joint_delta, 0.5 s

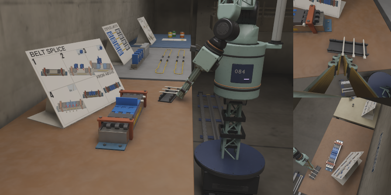R joints 16 47 122 104 -32 159, 611 -347 32, -11 -50 -86, -98 20 0, 9. Torso joints 221. Base. Camera 1860 -327 433, -94 -14 -32, -15 99 0

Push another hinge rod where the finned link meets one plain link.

R497466474579484396491 B500500500
